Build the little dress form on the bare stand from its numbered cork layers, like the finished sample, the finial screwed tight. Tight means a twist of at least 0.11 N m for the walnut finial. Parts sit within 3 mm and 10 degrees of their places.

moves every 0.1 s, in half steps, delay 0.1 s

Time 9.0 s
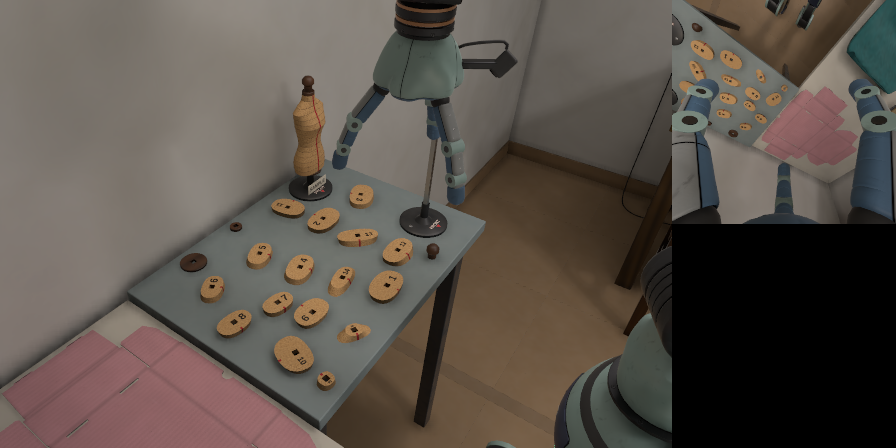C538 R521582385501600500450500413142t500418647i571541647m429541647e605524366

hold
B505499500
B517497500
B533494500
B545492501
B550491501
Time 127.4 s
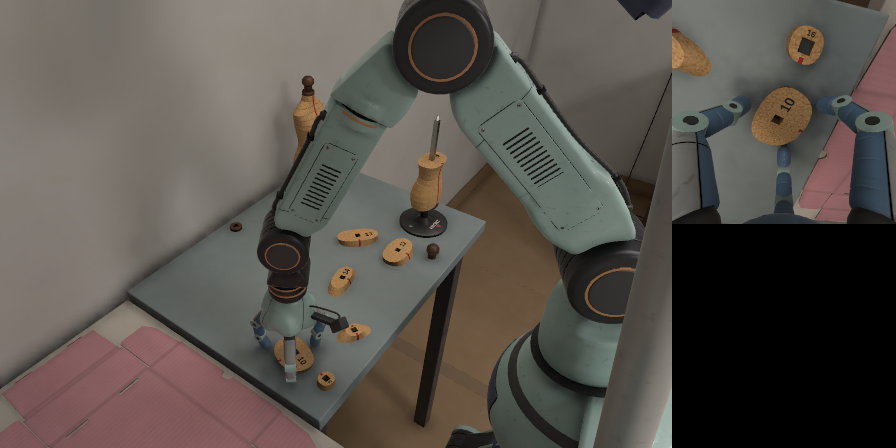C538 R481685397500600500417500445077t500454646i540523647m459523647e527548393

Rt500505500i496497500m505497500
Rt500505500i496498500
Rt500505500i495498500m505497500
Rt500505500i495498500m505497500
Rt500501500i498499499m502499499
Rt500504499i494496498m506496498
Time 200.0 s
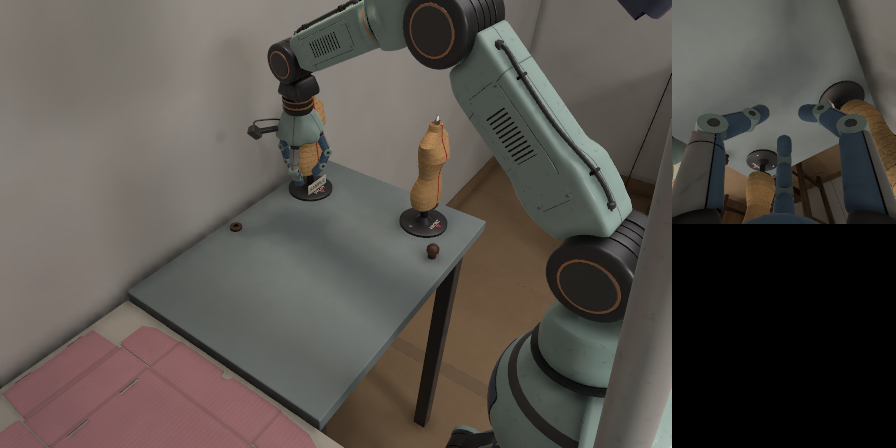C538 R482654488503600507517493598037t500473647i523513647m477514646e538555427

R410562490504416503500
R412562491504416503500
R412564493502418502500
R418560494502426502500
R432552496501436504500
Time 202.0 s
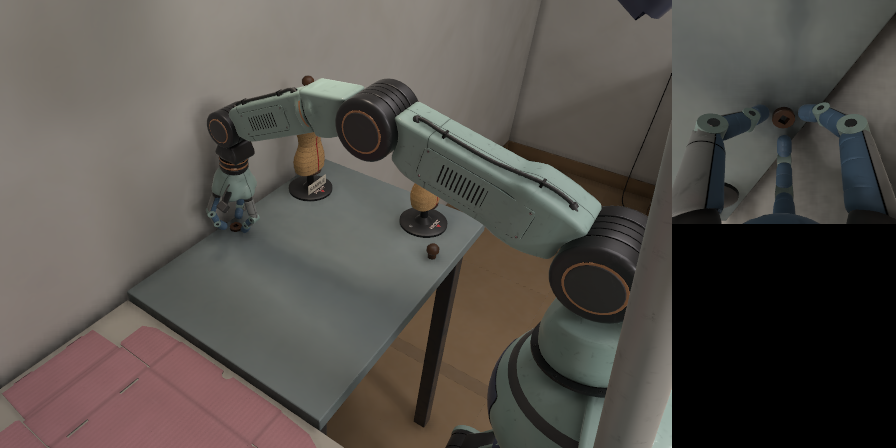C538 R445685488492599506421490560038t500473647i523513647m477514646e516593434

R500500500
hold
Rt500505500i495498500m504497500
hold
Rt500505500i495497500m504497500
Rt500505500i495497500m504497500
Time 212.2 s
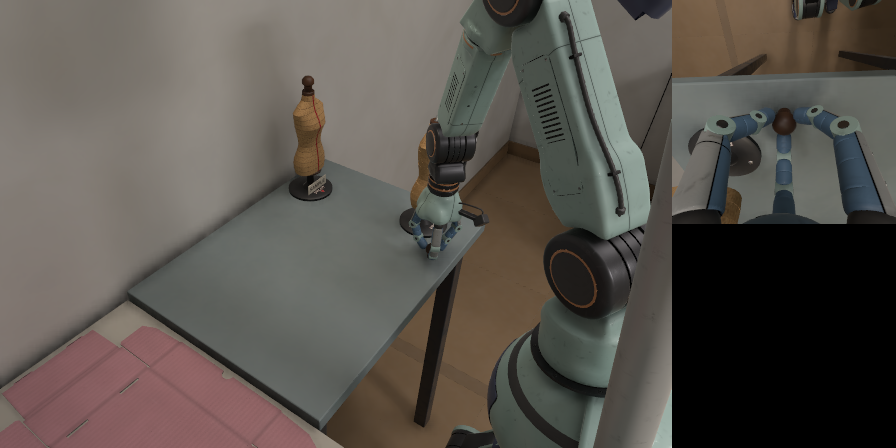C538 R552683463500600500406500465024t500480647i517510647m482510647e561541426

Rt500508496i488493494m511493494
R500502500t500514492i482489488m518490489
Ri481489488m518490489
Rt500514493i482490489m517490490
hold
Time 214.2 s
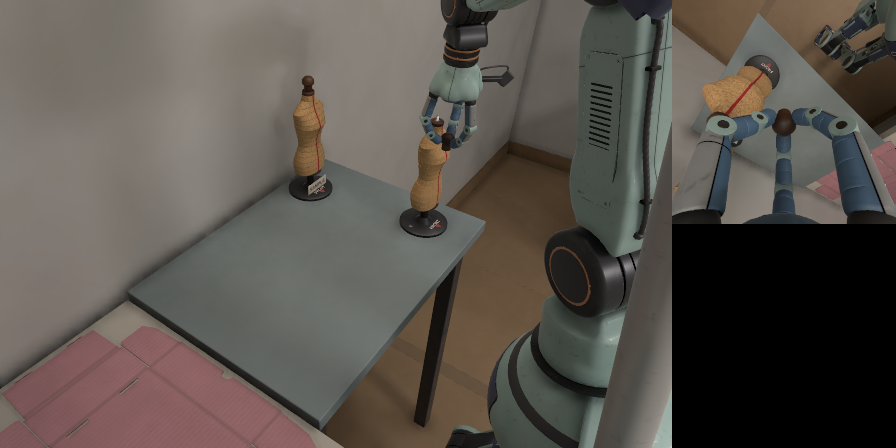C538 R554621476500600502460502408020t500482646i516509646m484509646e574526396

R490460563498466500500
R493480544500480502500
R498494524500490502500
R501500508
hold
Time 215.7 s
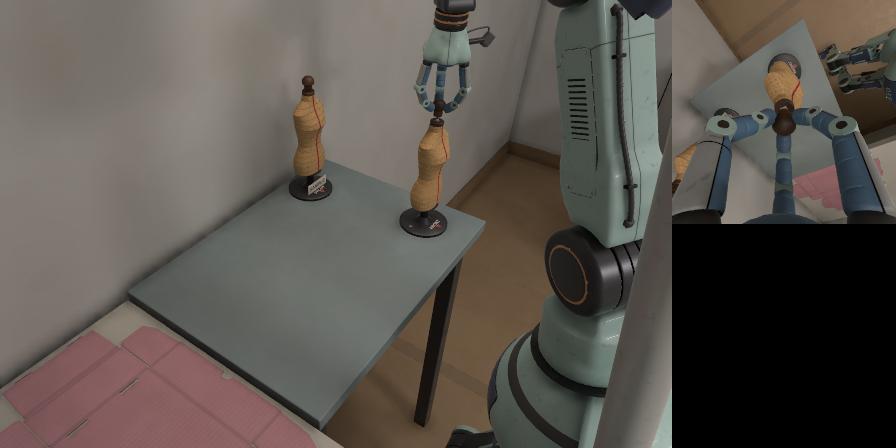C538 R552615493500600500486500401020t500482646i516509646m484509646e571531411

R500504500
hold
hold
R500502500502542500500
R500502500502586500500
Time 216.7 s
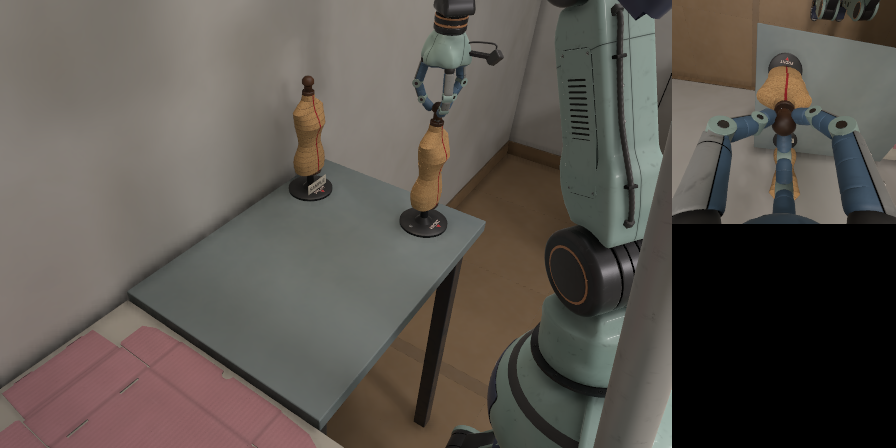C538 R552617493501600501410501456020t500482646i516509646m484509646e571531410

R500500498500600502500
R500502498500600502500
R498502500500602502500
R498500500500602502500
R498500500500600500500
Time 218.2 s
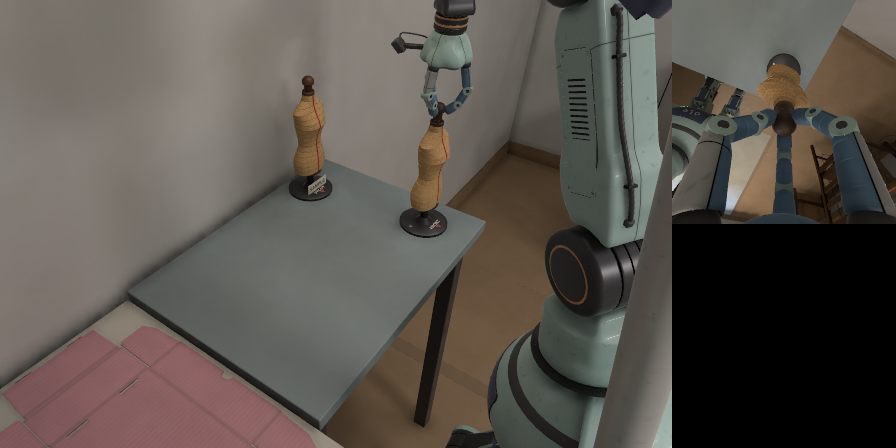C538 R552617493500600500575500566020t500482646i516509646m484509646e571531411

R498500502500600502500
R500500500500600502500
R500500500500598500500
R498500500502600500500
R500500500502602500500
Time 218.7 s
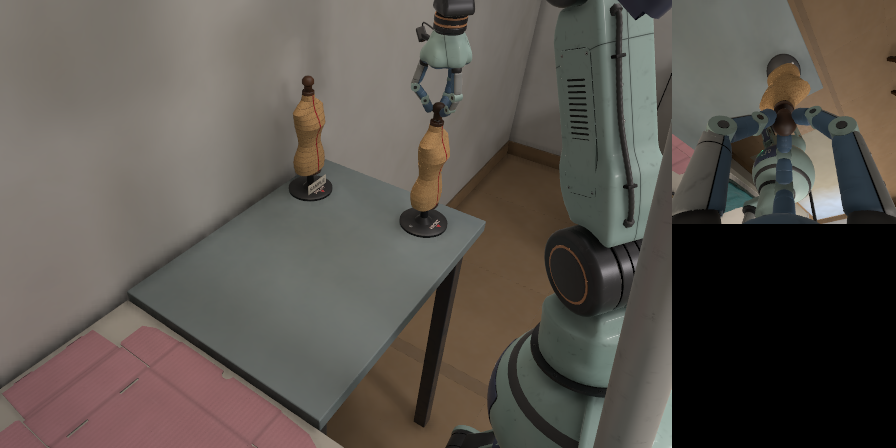C538 R552617493501600500598499478020t500482646i516509646m484509646e571531411

R500500500500600502500
R500500500500600502500
R500500500500592500500
R500500500500558500500
hold
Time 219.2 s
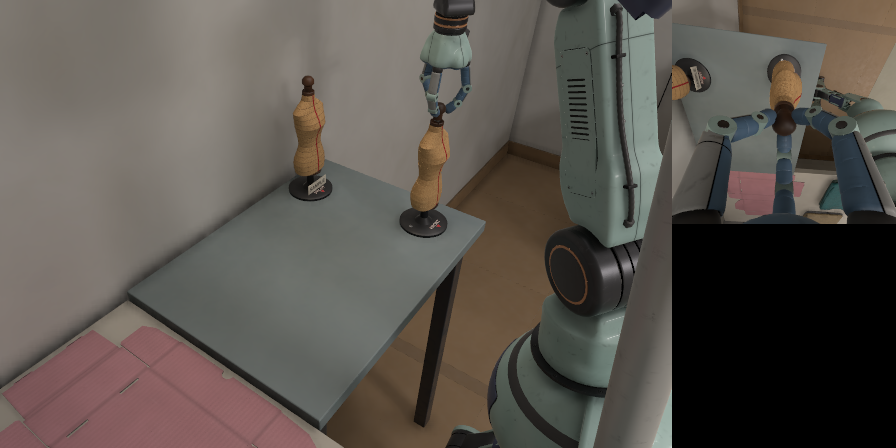C538 R552617493500600500545500410020t500482646i516509646m484509646e571531411

hold
hold
Rt500507497i490495495m508494496
Rt500501500i499500500m501500500
Rt500498500i502501500m498501500
Rt500496500i503502500m497502500
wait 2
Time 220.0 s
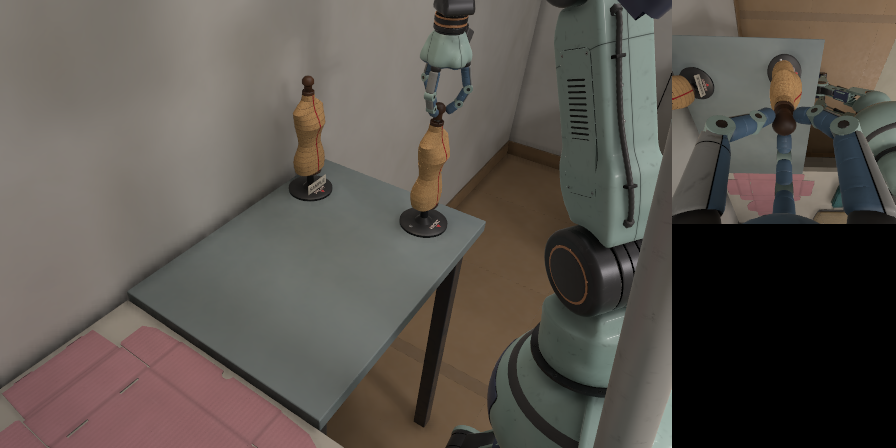C538 R552617493500600500541500409025t500480646i518510647m482511646e571531411

Rt500499500i502501500m499501500
Rt500499500m499501500
R500500500500478500500t500499500m498501500
R500500500500438500500t500499500
R500500500500410500500
R500500500500402498500
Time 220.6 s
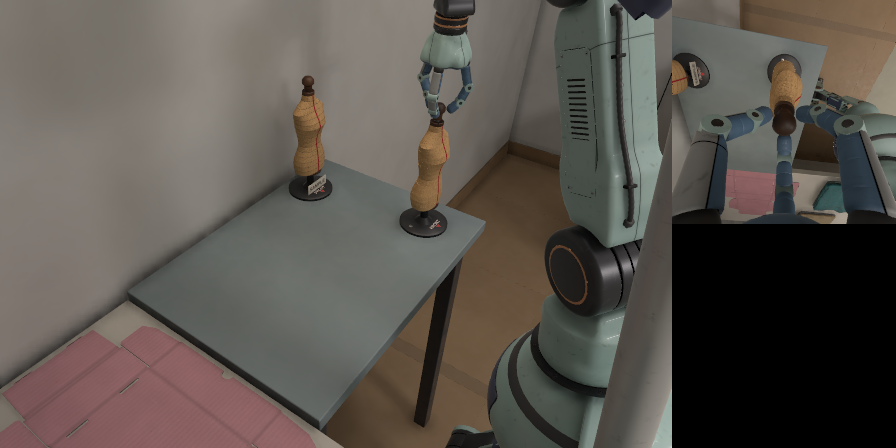C538 R552617493500600500560500420031t500477646i521512646m479512646e571531411

R500500500500400498500
R500500500500400500500
R500500500500400500500t500499500
R500500500500400500500
R500500500500398498500
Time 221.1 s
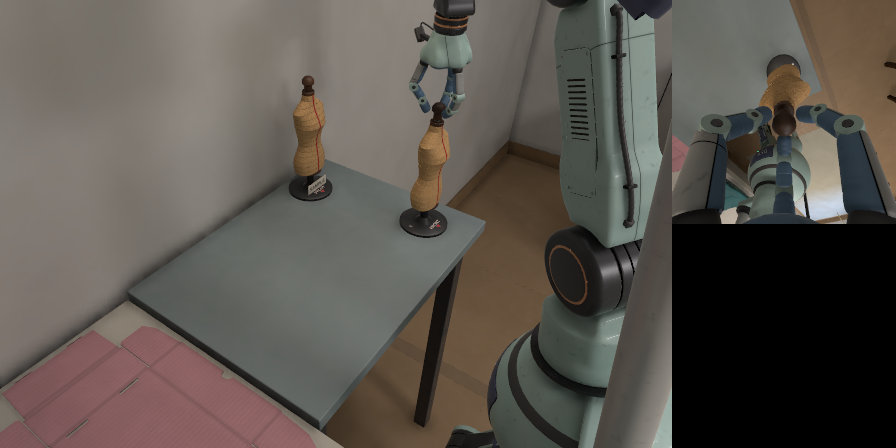C538 R552617493500600501600500502032t500476646i521512646m479512646e571531411

R500500500500398498500
R500500500498400500500
R500500500498398500500
R500500500500402498500
R500500500500400498500
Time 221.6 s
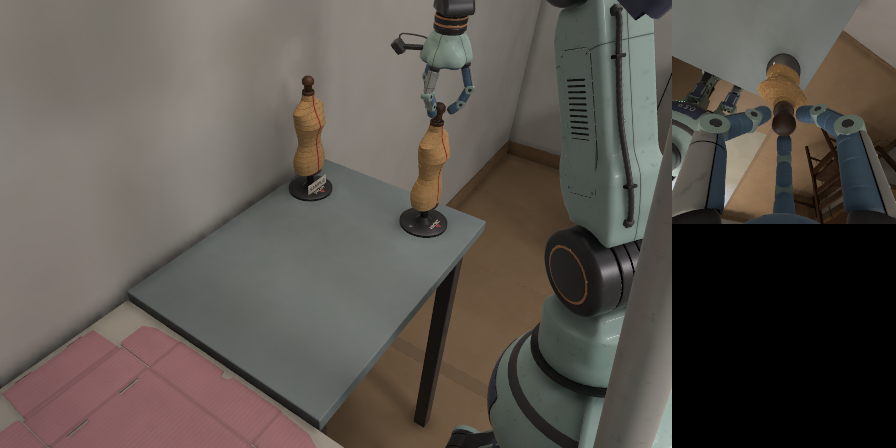C538 R552617493500600500556500583032t500475646i521512646m479512646e571531411

R500500500500400500500
R500500500500400500500
R500500500500400498500
R500500500498400498500
R500500500498400498500
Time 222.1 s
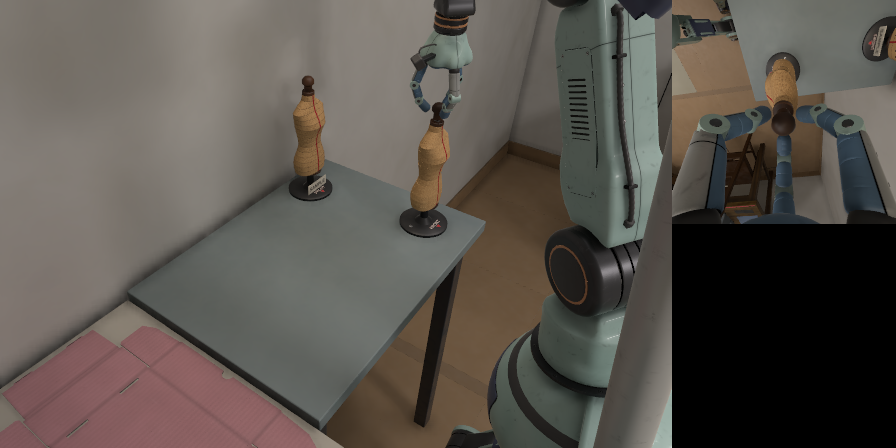C538 R552617493500600501465499594032t500475646i521512646m479512646e571531410

R500500500500400500500
R500500500500398500500
R500500500500400498500
R500500500500402498500
R500500500500400500500
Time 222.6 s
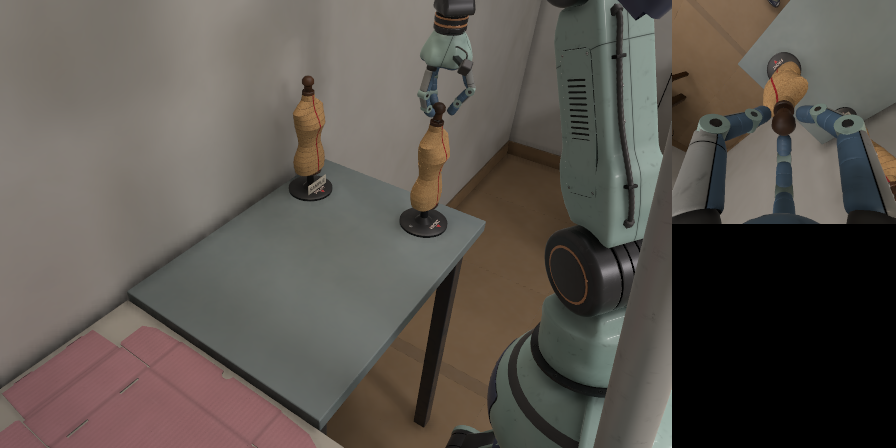C538 R552617493500600501403500525032t500475646i521512646m479512646e571531411

R500500500500400500500
R500500500500400498500
R500500500500422498500
R500500500500464500500
hold
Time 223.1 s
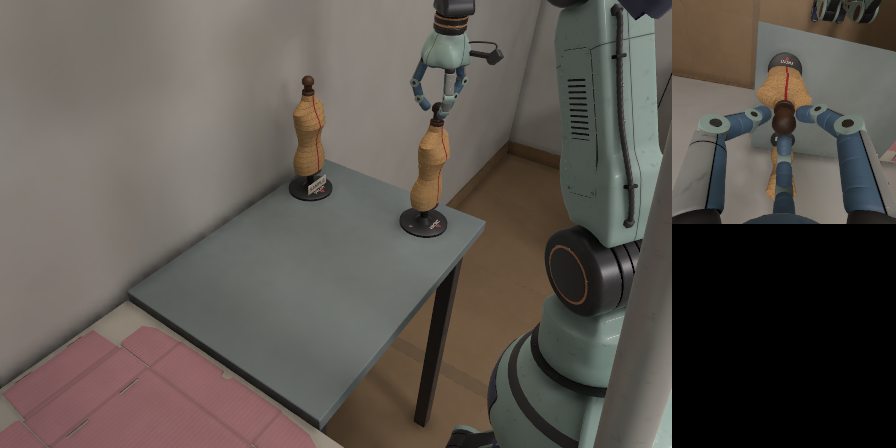C538 R552617493500600501419501441032t500475646i521512646m479512646e571531410

hold
Rt500504500i496498500m503498500
hold
Rt500504500i496498500
Rt500504500i496498500m503498500
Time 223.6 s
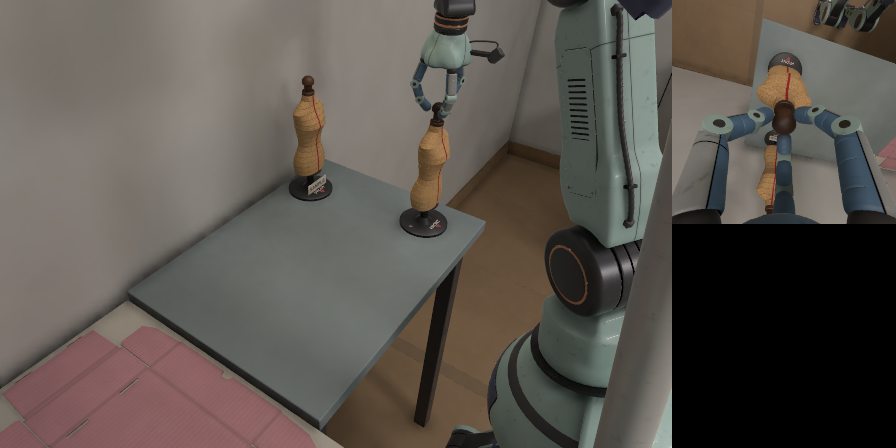C538 R552617493500600501422500438027t500479646i518510647m481511646e571531410

Rt500500501i500500499m503498501
Rt500499500m503498501
Rt500503499i495497498m502499499
Rt500509496i488493495m509495495
R500500500500506500500t500512495i484491493m513493492
R500500500500542500500
R500500500500580500500i486492493
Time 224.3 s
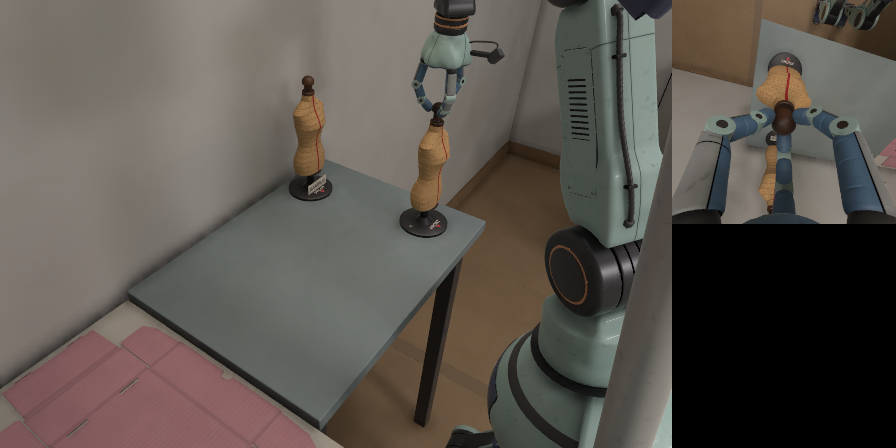C538 R552617493500600501418500443022t500481646i516509646m484509646e571531410

R500498500500596500500t500511495i485492492m512492493
R500498500500600502500t500513494i483491491m513491492
R500498500500602502500t500514494i481491490m515490491
R500498500500602500500t500515493i480491489m516490490
R500498500500600500500
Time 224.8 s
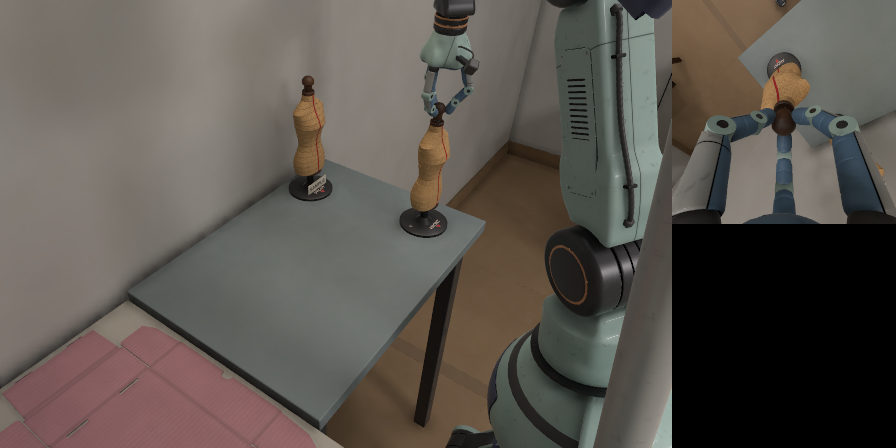C538 R552617493500600500405500531021t500481646i516509646m484510646e571531411

R500498500502600502500m516489490
R500498500502600502500
R498498500500600502500
R498498500500602500500
R500498500500602500500
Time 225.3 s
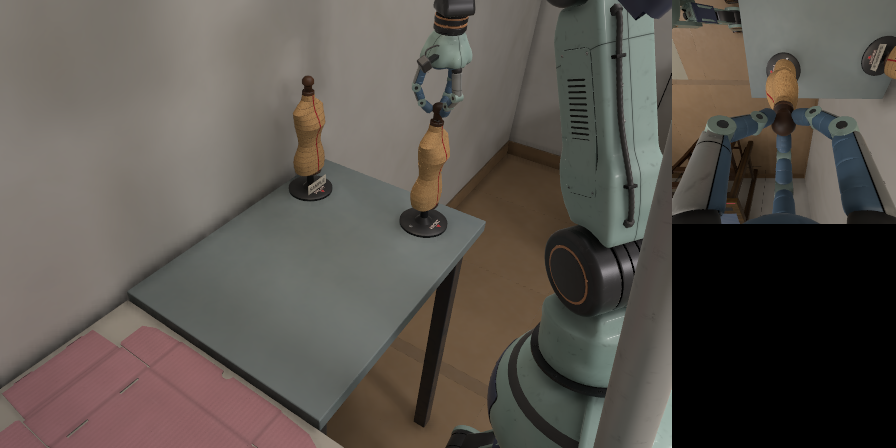C538 R552617493500600500469500595021t500481646i516509646m484509646e571531411

R500498500502600502500
R500498500502602502500
R498498500500600500500
R498498500500600500500
R498498500502602502500
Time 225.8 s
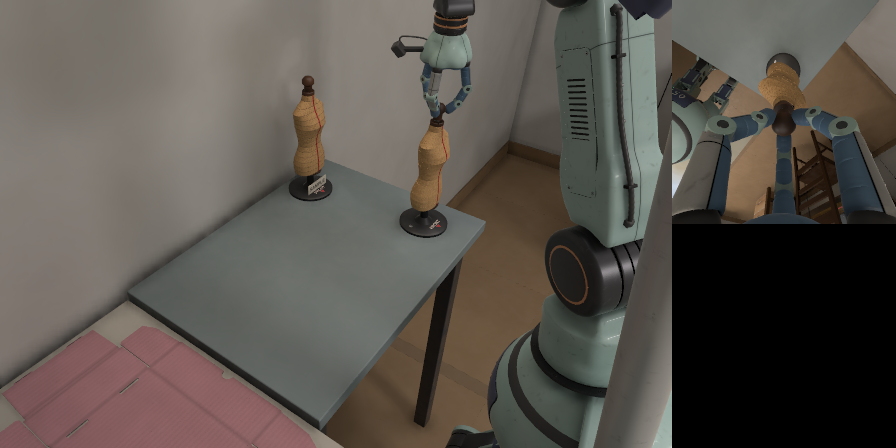C538 R552617493501600500560500580021t500482646i516509646m484509646e571531411

R500498500502600502500
R500498500500600500500
R498498500500600500500
R498498500500598502500
R500498500502600502500
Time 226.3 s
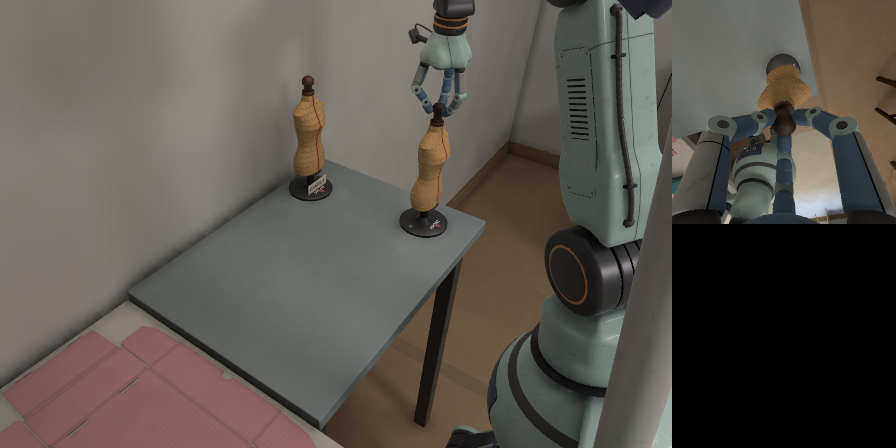C538 R552617493500600500600500497021t500482646i516510646m484510646e571531411

R500498500500602500500
R498498500500600500500
R498498500500600500500
R500498500502594500500i480490489m516489491
R500498500500560500500
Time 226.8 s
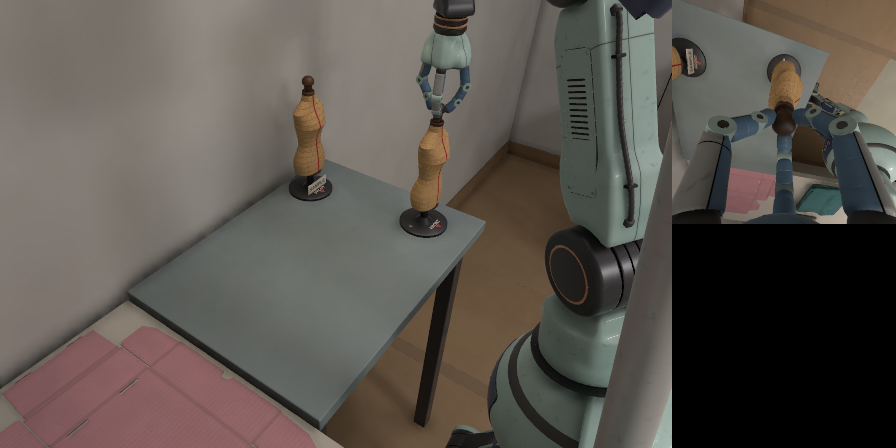C538 R552617493500600500556500417021t500482646i516510646m484510646e571531411

hold
Rt500511495i482492490m513491493
R498498500502500500500t500509496i485493492m510492495
hold
Rt499510495i484492491m511491494
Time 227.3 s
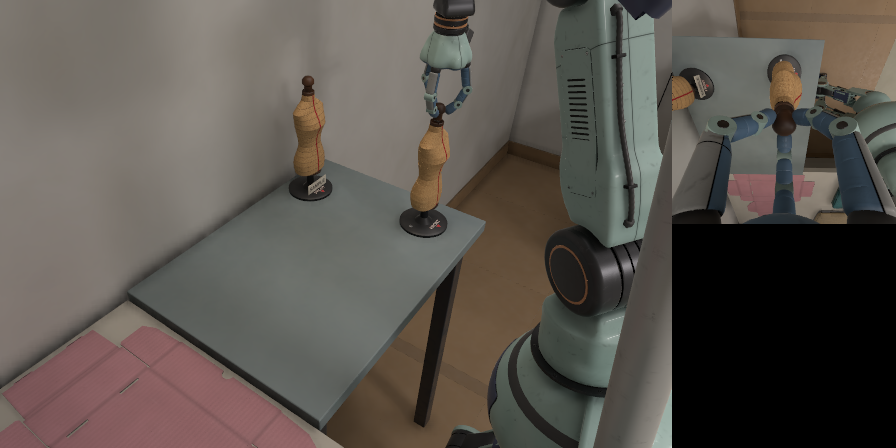C538 R552617493500600501541500409021t500482646i516510646m484510646e571531411

Rt500508496i487494493m509493495
Rt500503499i495498498m503498499
Rt500499500i501500500m499501500
Rt500497500i503501500m497502500
Rt500496500i503502500
Rm498501500
hold
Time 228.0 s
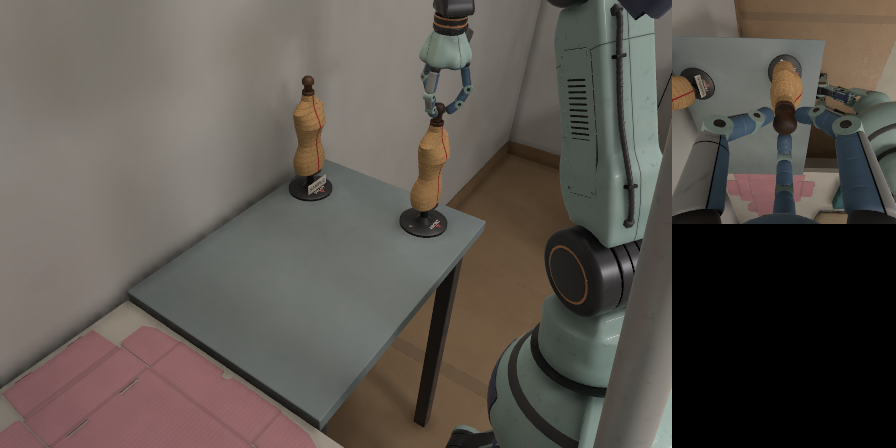C538 R552617493500600501541501409028t500478646i519512647m481512646e571531410

Rm499500500
R500500500500492500500t500499500i501500500m499500500
R500500500498458500500m499500500
R500500500498420500500m499500500
R502502500500402500500
R502500500500398500500
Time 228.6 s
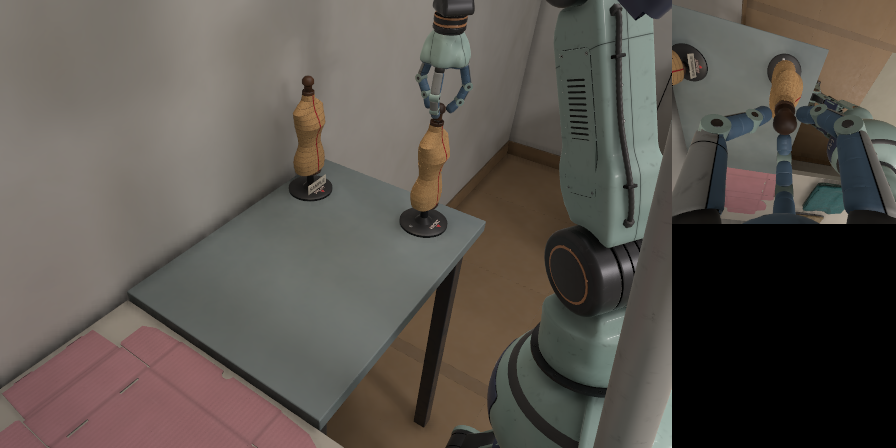C538 R552617493500600500567500426031t500476646i521512647m480512646e571531411

R500500500500400498500
R500500500500400498500
R500500500500400500500
R500500500500398500500
R500500500500400500500
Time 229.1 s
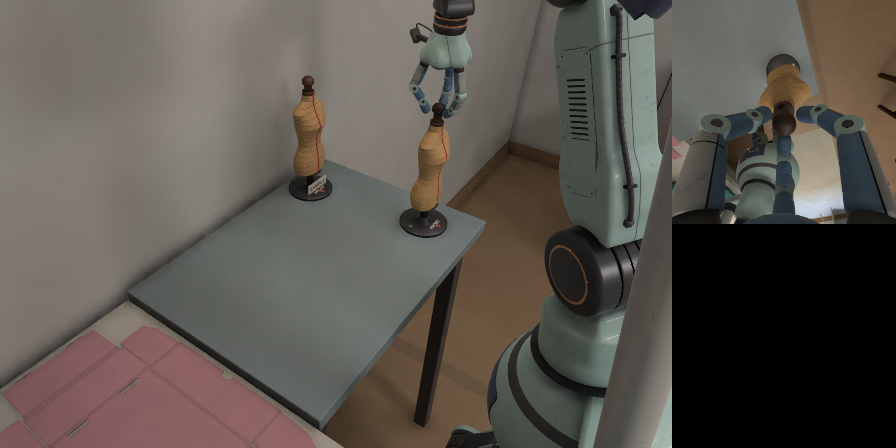C538 R552617493500600500599500513032t500476646i521512647m479512646e571531411

R500500500500402498500
R500500500500400498500
R500500500498398500500
R500500500498398500500
R500500500500400498500
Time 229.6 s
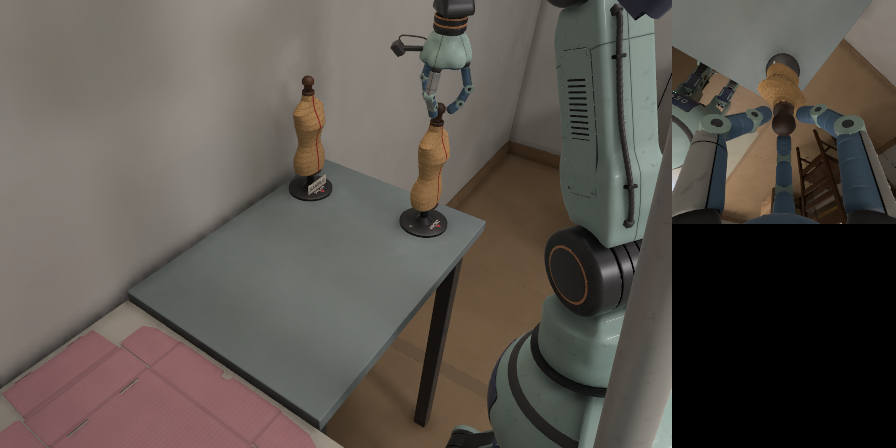C538 R552617493500600500547500588032t500476646i521512647m479512646e571531411

R500500500500400498500
R500500500500400500500
R500500500500398500500
R500500500500398498500
R500500500498400498500
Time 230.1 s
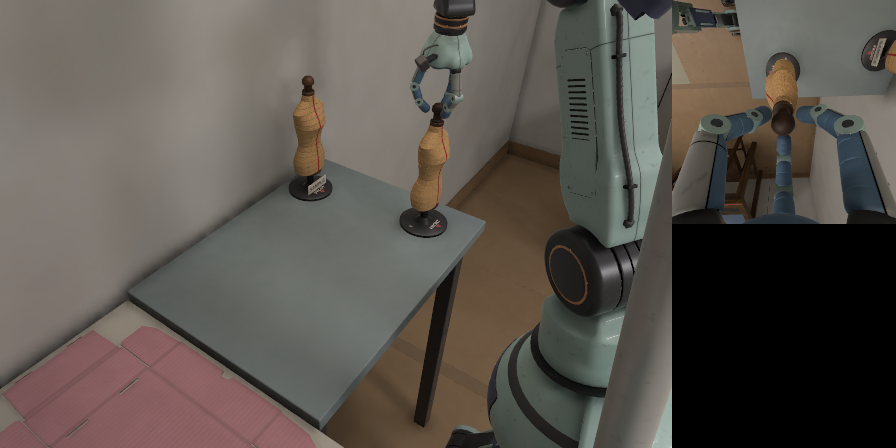C538 R552617493500600501455499589032t500476646i521512647m479512646e571531410

R500500500498400498500
R500500500500400500500
R500500500500398500500
R500500500500398498500
R500500500500400498500
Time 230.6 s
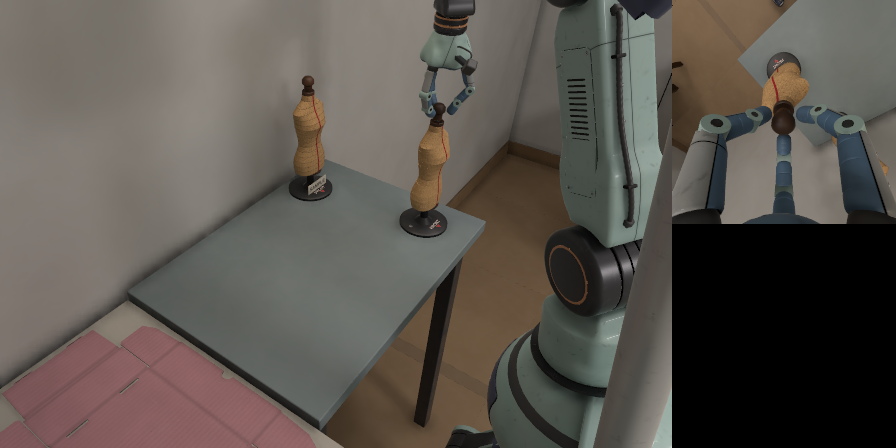C538 R552617493500600500401500515032t500476646i521512647m479512646e571531411

R500500500500402500500
R500500500500406500500
R500500500500442498500
R500500500500480498500
hold
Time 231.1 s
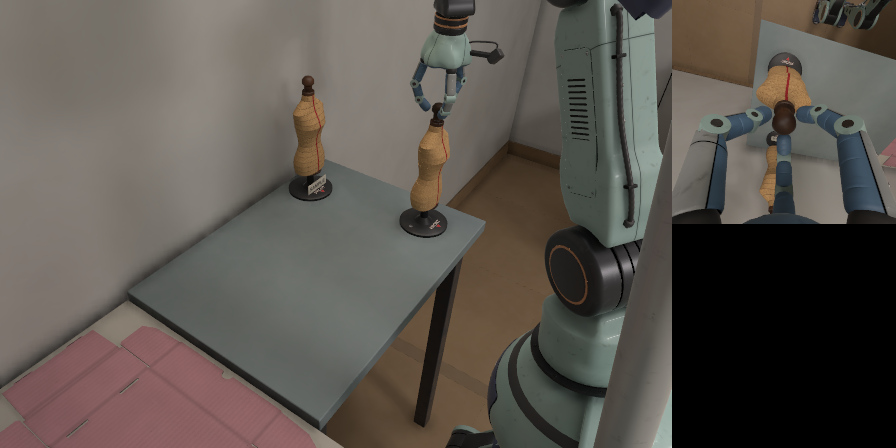C538 R552617493500600500421501438032t500476646i521512647m479512646e571531411

hold
Rt500505500i496497500m504498500
hold
Ri496497500m504498500
Rt500502500i495497500m504498500
Rt500499500i500500499m504498500
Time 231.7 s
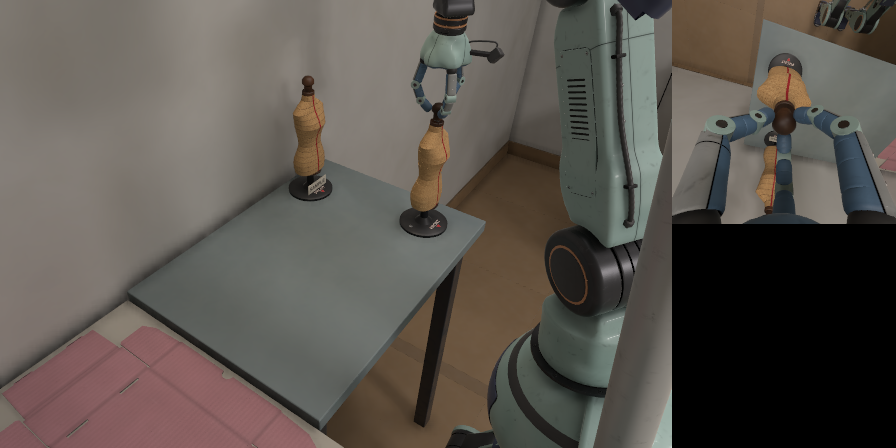C538 R552617493501600501422501437024t500480647i518510647m483510647e571531411

Rt500503499i495497498m503498499
Rt500509496i488493494m510494494
Rt500512495i485492493m513492493
R500500500500522502500m512493493
R500500500500562502500
R500500500500590500500
R500500500500600500500t500511495i486492492m513492493
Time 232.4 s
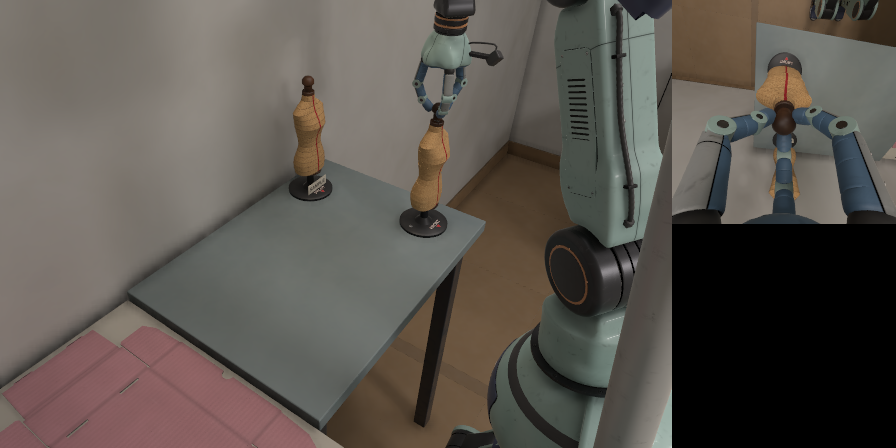C538 R552617493500600500411500455021t500481646i516509647m484509646e571531411

R500500500500602502500t500512494i484491491m515491492
R500500500500600502500t500514494i482490490m516490491
R500500500500600500500t500515493i482489489m517490489
R500498500500602500500t500514493
R500498500502600502500
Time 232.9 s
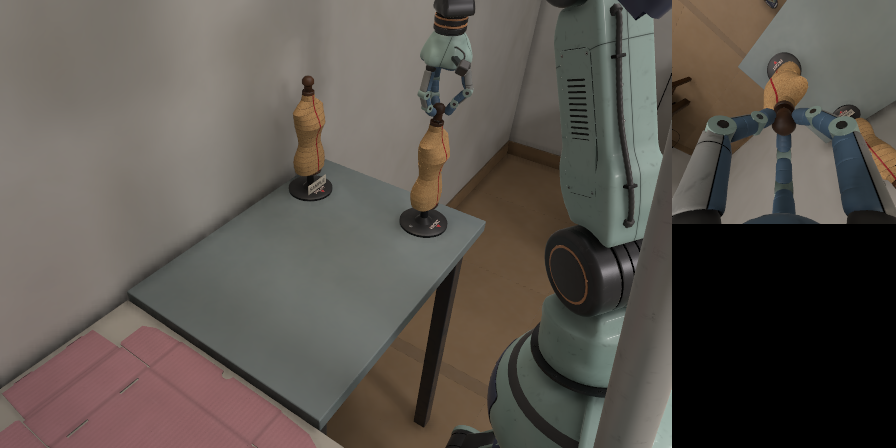C538 R552617493501600500412500547020t500482646i516509646m484509646e571531411

R500500500502600502500
R498498500500600500500
R498498500500600500500
R498500500502602502500
R500498500502600502500
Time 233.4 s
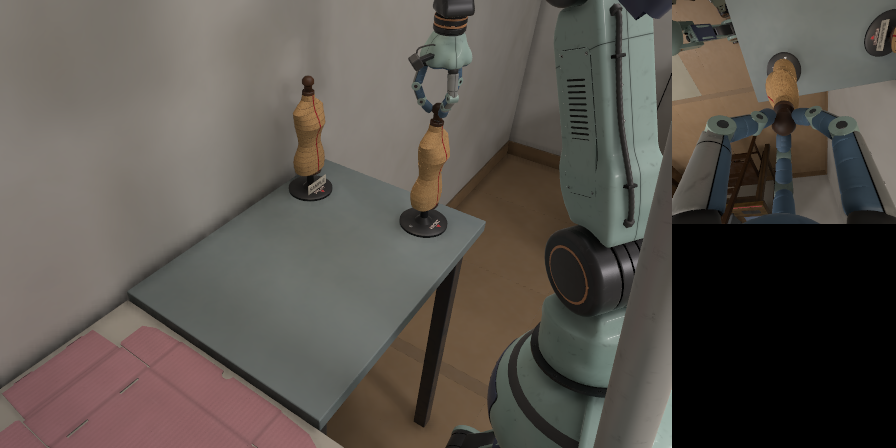C538 R552617493501600500488500599020t500482646i516509646m484509646e571531411

R500498500500602502500
R498498500500600500500
R498498500500600500500
R498498500502602502500
R500498500502600502500
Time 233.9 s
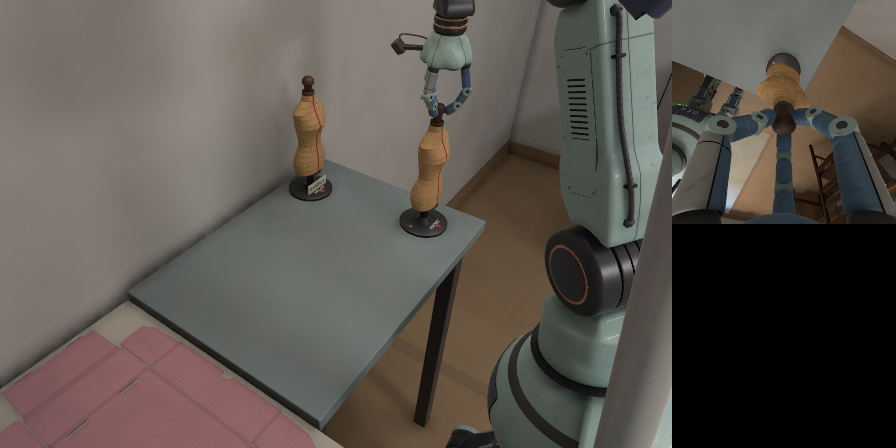C538 R552617493501600500574500567020t500482646i516509646m484509646e571531411

R500498500500600500500
R498498500500600500500
R500498500500602500500
R500498500500598500500
R500498500502600500500
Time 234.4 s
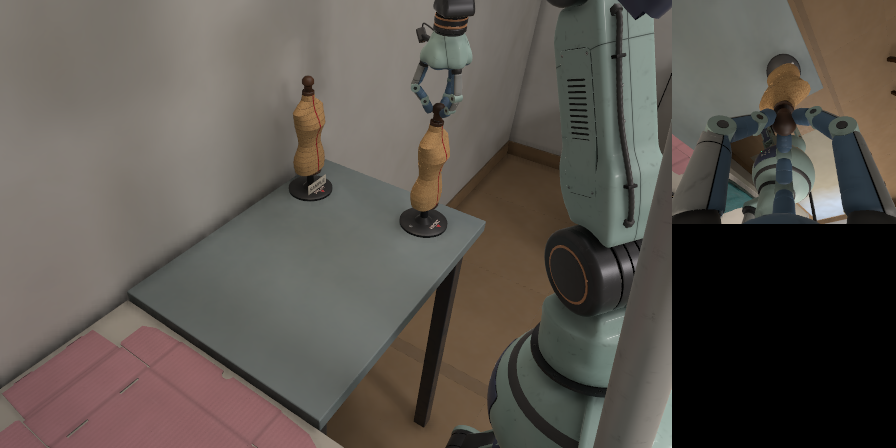C538 R552617493500600500598500479020t500482646i516509646m484509646e571531411

R500498500502602500500
R500498500500600502500
R500498500500578502500
R500498500500536500500
Rt500512495i485490492m515491492
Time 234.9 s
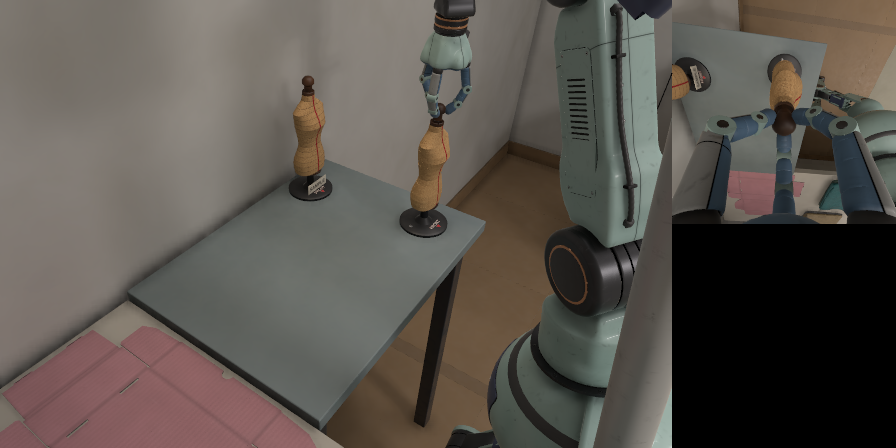C538 R552617493500600500545500411020t500482646i516509646m484509646e571531411

Rt500509496i488492494m512493494
hold
hold
Rt500510496
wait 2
Rt500505498i493496497m506496497
Rt500500499i499500500m501500500
Rt500498500i502501500m498501500
Rt500496500i503502500m497502500
hold
Rt500498500
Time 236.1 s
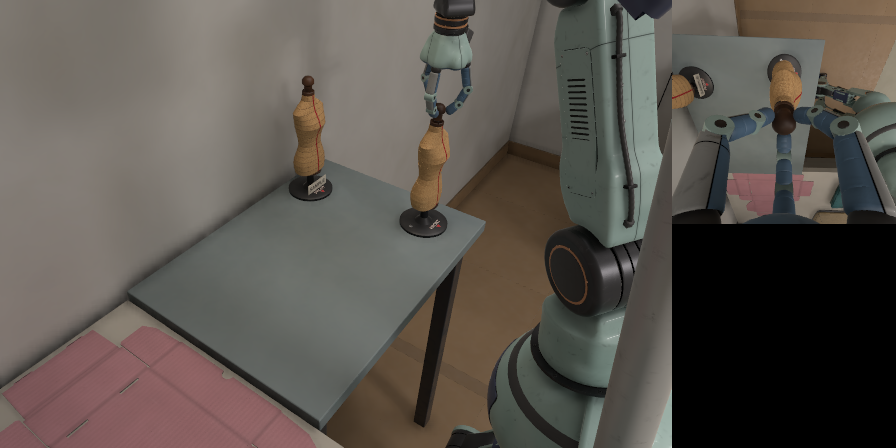C538 R552617493500600500542500409026t500479646i518511647m482510646e571531411

Rt500499500i502501500m498501500
hold
R500500500500478500500t500499500
R500500500500438500500
R500500500500408498500
R500500500500402498500
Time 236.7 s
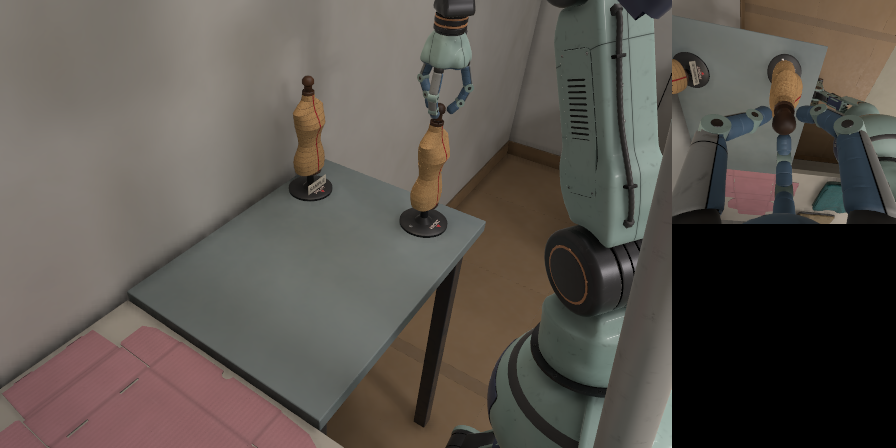C538 R552617493500600500561500421031t500476646i521512647m480512646e571531411

R500500500500400500500
R500500500500400500500
R500500500500400498500
R500500500500400498500
R500500500498400500500
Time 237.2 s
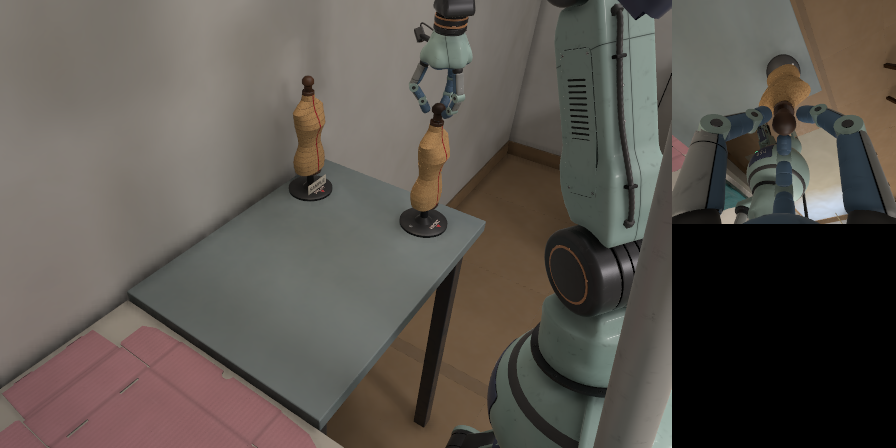C538 R552617493500600501600500503032t500476646i521512647m480512646e571531410

R500500500498400500500
R500500500500400500500
R500500500500398500500
R500500500500400498500
R500500500500400498500
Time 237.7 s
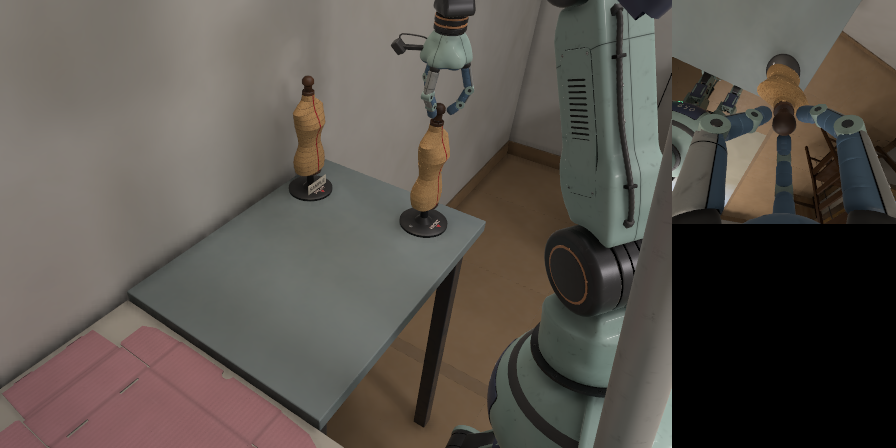C538 R552617493500600500556500583032t500476646i521512647m480512646e571531410

R500500500500400498500
R502500500500398500500
R500500500498400500500
R500500500498400498500
R500500500500400498500
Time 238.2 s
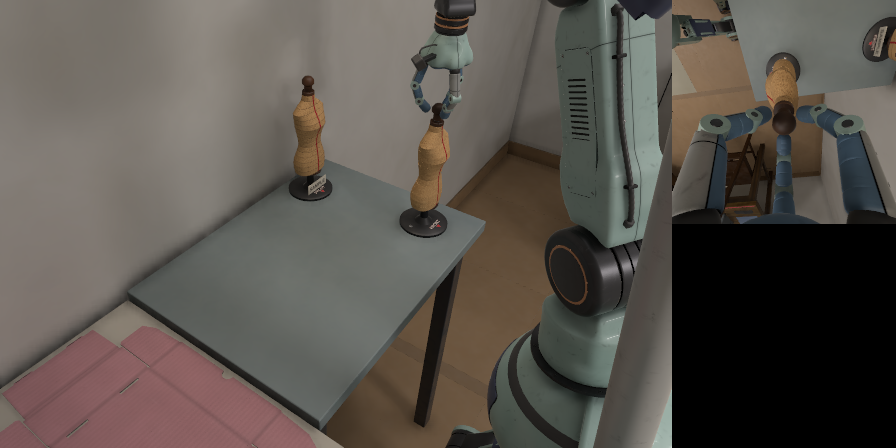C538 R552617493500600500464500593032t500476646i521512647m480512646e571531411

R500500500500402500500
R500500500500400500500
R500500500500400498500
R500500500500400498500
R500500500500398498500
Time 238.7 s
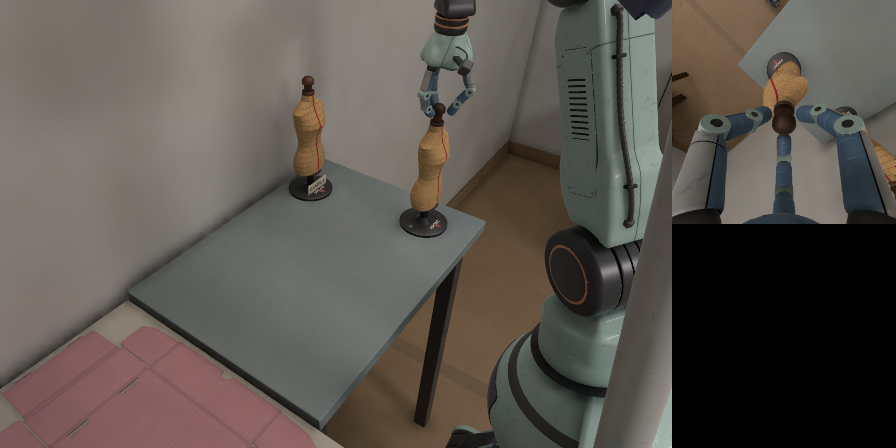C538 R552617493500600500403500526032t500476646i521512647m480512646e571531410

R500500500500400498500
R500500500500400500500
R500500500498422500500
R500500500500462500500
hold
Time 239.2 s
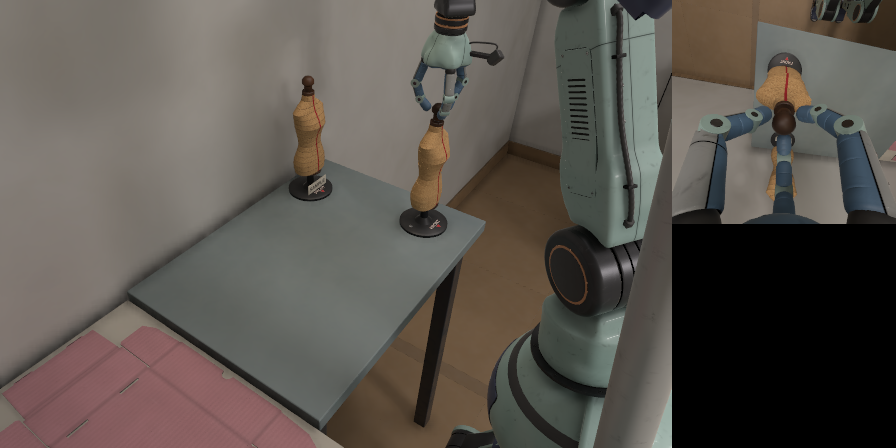C538 R552617493500600500419500441032t500476646i521512647m480512646e571531411

R500500500500500500500
R500500500
hold
Rt500504500i495497499m504498500
Ri495497499
Rt500504500i495497500
